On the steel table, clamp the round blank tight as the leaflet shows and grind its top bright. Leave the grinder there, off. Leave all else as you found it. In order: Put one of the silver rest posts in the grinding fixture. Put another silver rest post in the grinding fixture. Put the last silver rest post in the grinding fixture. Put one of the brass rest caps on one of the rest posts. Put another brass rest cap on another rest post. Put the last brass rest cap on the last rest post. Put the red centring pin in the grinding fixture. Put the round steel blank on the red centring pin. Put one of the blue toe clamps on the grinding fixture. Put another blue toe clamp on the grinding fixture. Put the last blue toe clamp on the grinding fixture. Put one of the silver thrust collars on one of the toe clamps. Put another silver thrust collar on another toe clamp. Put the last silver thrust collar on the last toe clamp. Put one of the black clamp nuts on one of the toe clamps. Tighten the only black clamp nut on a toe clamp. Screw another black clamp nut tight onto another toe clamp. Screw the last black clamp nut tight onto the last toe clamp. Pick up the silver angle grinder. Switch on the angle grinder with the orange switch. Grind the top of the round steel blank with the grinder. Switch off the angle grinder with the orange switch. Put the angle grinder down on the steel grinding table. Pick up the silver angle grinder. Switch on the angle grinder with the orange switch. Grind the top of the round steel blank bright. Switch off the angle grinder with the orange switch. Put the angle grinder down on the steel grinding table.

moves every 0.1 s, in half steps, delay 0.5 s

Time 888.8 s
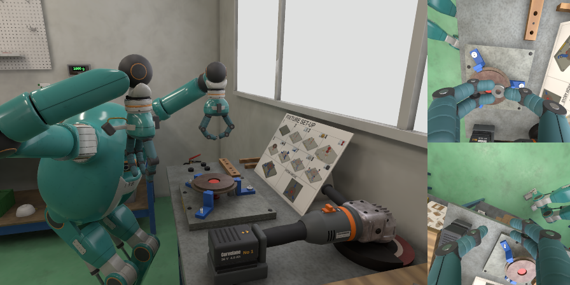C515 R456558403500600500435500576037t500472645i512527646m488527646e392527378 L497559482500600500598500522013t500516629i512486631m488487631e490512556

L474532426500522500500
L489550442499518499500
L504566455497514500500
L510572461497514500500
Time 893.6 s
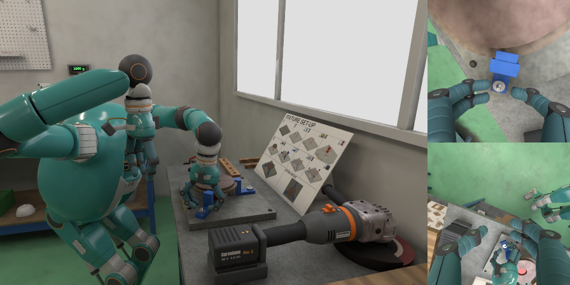C515 R456558403500600500435500576037t500472645i512527646m488527646e392527378 L489598435489599502595511472030t500527631i512479631m488479631e471543505

hold
L500500500t500501502i500498502m500498502
Lt500511510i500487510m500487510
Lt500530517i500468517m500468517
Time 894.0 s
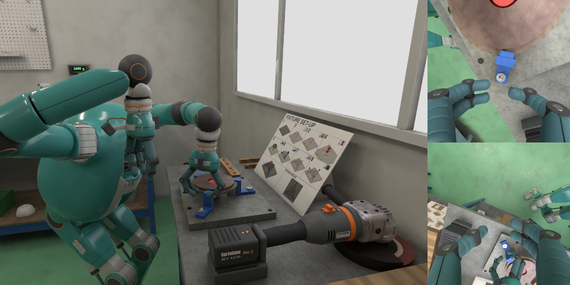C515 R456558403500600500435500576037t500472645i512527646m488527646e392527378 L489589435489599502595511472027t500523630i512479631m488479631e468538503

Lt500543514i500459514m500460514
Lt500538506i500464506m500465506
Lt500524499
Lt500512498i500488498m500487498
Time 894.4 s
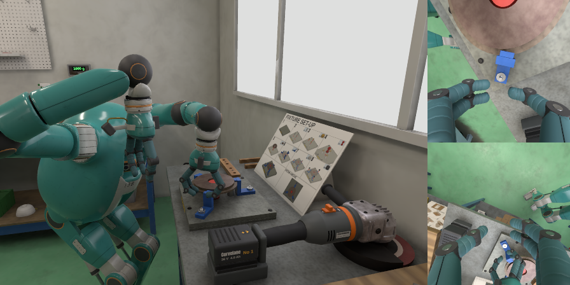C515 R456558403500600500435500576037t500472645i512527646m488527646e392527378 L489589435489599502595511472028t500523631i512478632m488478632e468538503

Lm500493498
Li500496499
L500494506t500491499i500508499m500508499
L499484520500498500500t500488500i500511500m500512500
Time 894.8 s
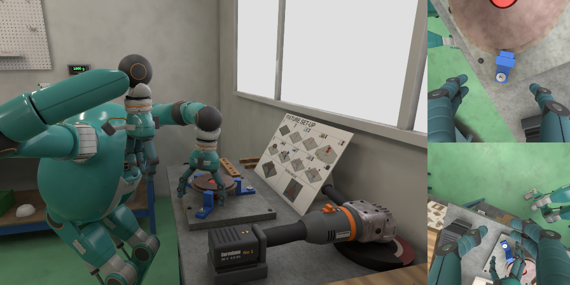C515 R456558403500600500435500576037t500472645i512527646m488527646e392527378 L489589435489599502595511472120t500570647i512432648m488433648e468538503

L502472540500496500500t500489499i500511499m500511499
L501458562499496499500t500491500i500510500m500511500
L501452579500496497500t500493500i500511500m500512500e564448594
L500458596501494499500t500494500i500512500m500513500e558452605
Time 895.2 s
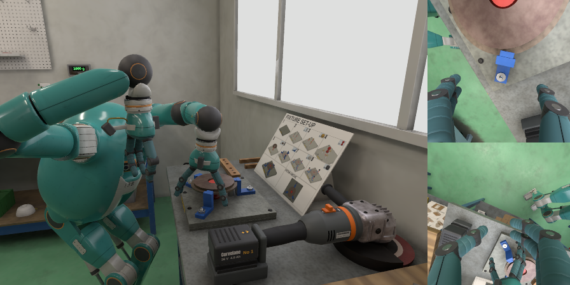C515 R456558403500600500435500576037t500472645i512527646m488527646e392527378 L489589435489599502595511471126t500575646i512427647m488427647e468538503

L500470608501492499500t500494500i500511500m500512500e554462615
L501484615500492497500t500493500i500511500m500512500
L503494619501492499500t500493500i500512500m500512500
L501500620501492499500t500492500i500512500m500512500
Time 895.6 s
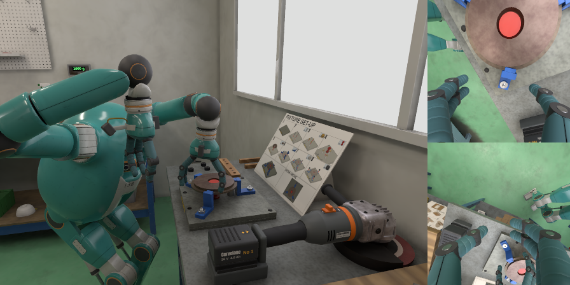C515 R456558403500600500435500576037t500472645i512527646m488527646e391527378 L489580448491600501596509474098t500559646i512444647m488444647e482528521

L501500620501494499500t500491500i500512500m500512500
L501500620501494499500t500491500i500512500m500511500
L503500619501492499500t500491500i500505500m500505500
L503500619501492499500t500489500i500505500m500504500e487496617
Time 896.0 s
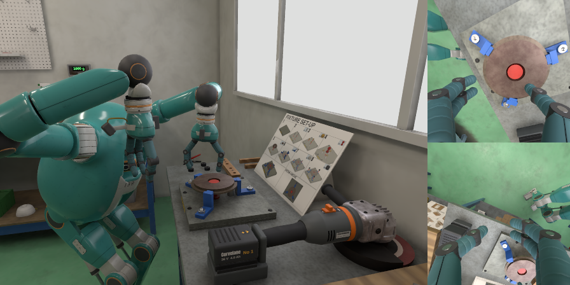C515 R456558403500600500435500576037t500472645i512527646m488527646e391527378 L489576469493600500598506479079t500553646i512455647m488457647e491522540

L503500619501492499500t500488500e477498618
L501502617501492499500t500499499i500503499e469502618
L501508615501494499500t500493498i500508498m500507498
L500520602501494499500t500495500i500501500m500501500
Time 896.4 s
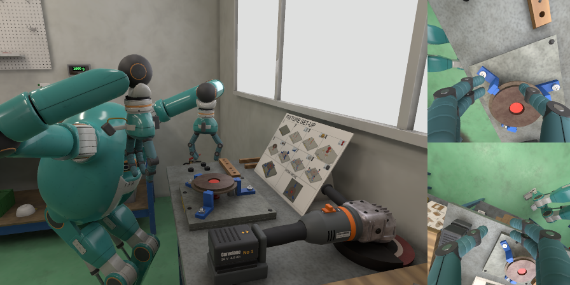C515 R456558403500600500435500576037t500472645i512527646m488527646e391527378 L489576496496600500599504485056t500543646i512469647m488470647e495521567

L502536586501494499500t500491499i500504499m500504499
L502554569501494499500t500498501i500497501m500497501
L501564559503496497500
L501566554501496499500
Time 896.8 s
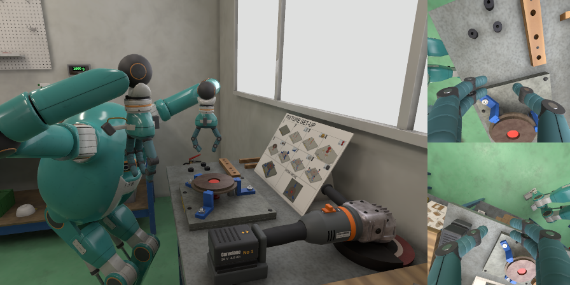C515 R456558403500600500435500576037t500472645i512527646m488527646e391527378 L489577522497600499600503491044t500534646i512473647m488473647e490520593

L500558547501496499500
L499538534
L499522520
L501512507
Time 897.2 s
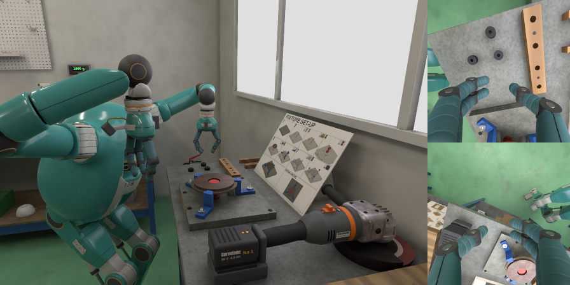C515 R456558403500600500435500576037t500472645i512527646m488527646e391527378 L489588541499600500600501495036t500527646i512475646m488474646e481527615

L501506501
hold
L500500500
hold
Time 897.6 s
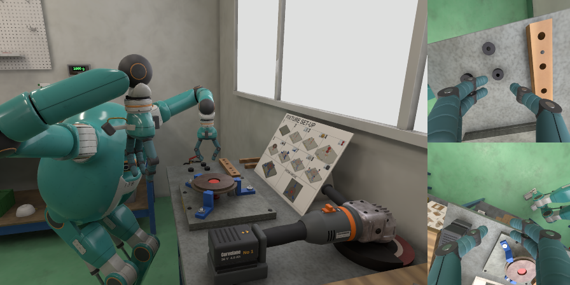C515 R456558403500600500435500576037t500472645i512527646m488527646e391527378 L489597549500600500600500497037t500528646i512473647m488473647e477530621

hold
L499512501499498499500
L497526503
L497538503
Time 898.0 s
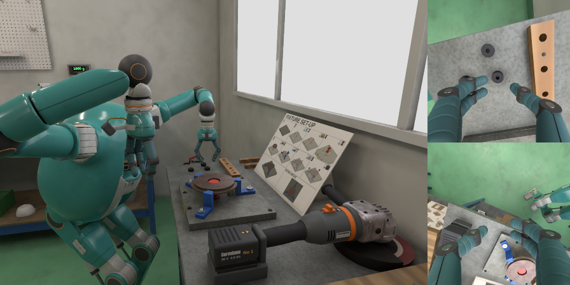C515 R456558403500600500435500576037t500472645i512527646m488527646e391527378 L489598549500600500600500497038t500528646i512473647m488473647e476531622

L499544501e506508497
L497538500
L499524499
hold
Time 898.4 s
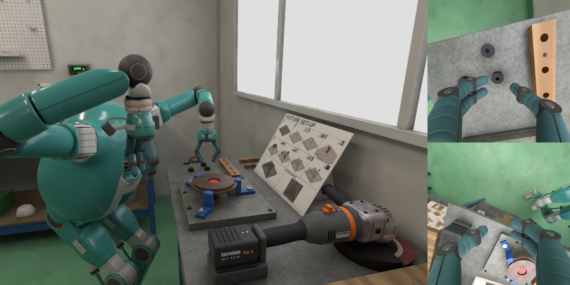C515 R456558403500600500435500576037t500472645i512527646m488527646e391527378 L489600549500600500600500498038t500528646i512473647m488473647e476531622

L500502500
Lt500494500i500505500m500505500
hold
Li500505500m500505500
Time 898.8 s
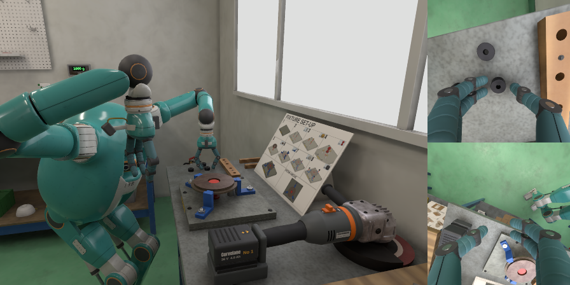C515 R456558403500600500435500576037t500472645i512527646m488527646e392527378 L488608550500600500600500498038t500528646i512473647m488473647e477533622

L500504500t500494500i500505500m500505500
Lt500494500i500505500m500505500
Lt500494500i500505500m500505500
Lt500494500i500505500m500505500
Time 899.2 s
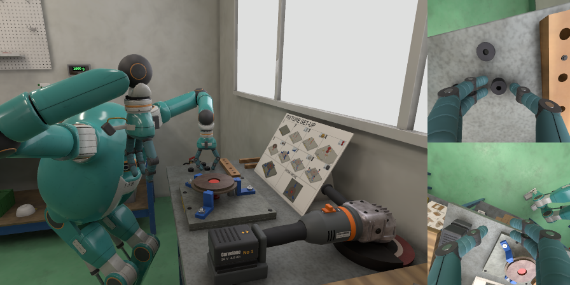C515 R456558403500600500435500576037t500472645i512527646m488527646e392527378 L488608550500600500600500498034t500526646i512475647m488475647e478534622

L499504501t500499500i500501500m500505500
Lt500493497i500504498m500504498
Lt500484493i500511496m500510496
Lt500475488i500518493m500516493
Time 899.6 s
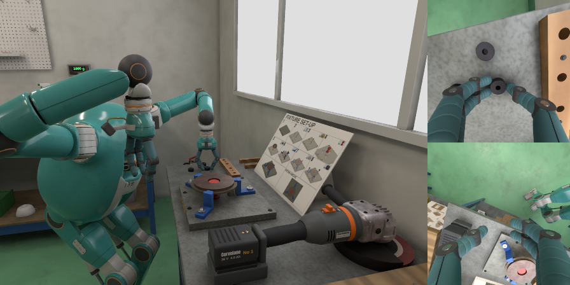C515 R456558403500600500435500576037t500472645i512527646m488527646e392527378 L489608549501600500600499498022t500520646i512481647m488481647e478534621

Lt500474487i500519492m500518492
Lt500476488
Li500519492
hold
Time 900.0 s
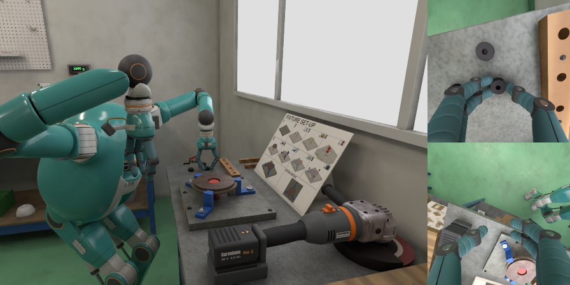C515 R456558403500600500435500576037t500472645i512527646m488527646e392527378 L489608549501600500600499498019t500519646i512482646m488483647e478534622

hold
hold
hold
L500494500
